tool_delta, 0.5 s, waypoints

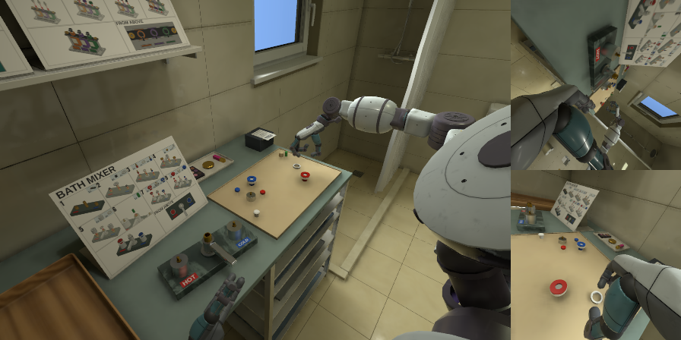R 225 638 1046, -1 96 -27, -100 0 5, 27, tips 24 25 133, 25 91 135, 8 54 93. L -60 532 334, 51 -52 68, 4 -78 -63, 119, tips 21 14 152, 30 -130 154, 6 -130 154. Base. Camera 1504, -1 56 83, 100 1 0

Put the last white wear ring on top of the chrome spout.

R481535555500500500501t500500500i500499500m500501500 L500500500t500500500 B500500500
